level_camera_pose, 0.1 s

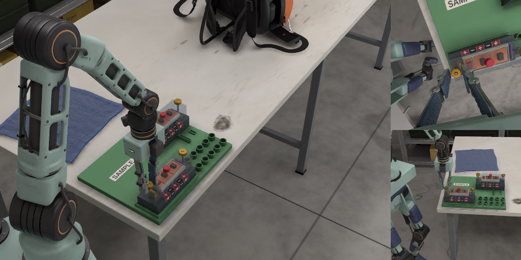R -129 1080 1020, 1 100 0, 60 0 80, 28. Base. Camera 2066, 0 66 75, 100 0 0
R468770505501600500560500580028 B500500500

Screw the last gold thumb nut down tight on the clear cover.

R468770505500600500516500599029
